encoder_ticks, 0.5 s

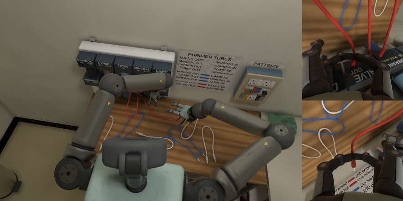R joints 110 50 -115 122 -51 -7 92, 540 -146 219, 35 31 -88, 31 85 42, 0, tips 0 -8 129, 23 77 145, 0 9 131, -23 77 146. L joints 113 -8 -132 70 -72 21 66, 637 74 214, 18 34 -92, 7 93 35, 0, tips 0 11 129, 23 -77 145, 0 -6 131, -23 -78 145. Torso joints 776. Base. Camera -131 -68 1329, 56 8 -83, 16 -99 2
3305,2622,739,3433,1470,1967,3096,0,0,-8,129,23,77,145,0,9,131,-23,77,146,3339,1961,543,2845,1228,2286,2798,0,0,11,129,23,-77,145,0,-6,131,-23,-78,145,776,0,0,2048

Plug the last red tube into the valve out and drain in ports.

3308,2625,739,3441,1467,1965,3100,0,0,11,113,23,78,145,0,-21,105,-23,77,146,3343,1966,549,2859,1226,2282,2805,0,0,2,122,23,-89,139,0,8,118,-23,-88,140,775,0,0,2048
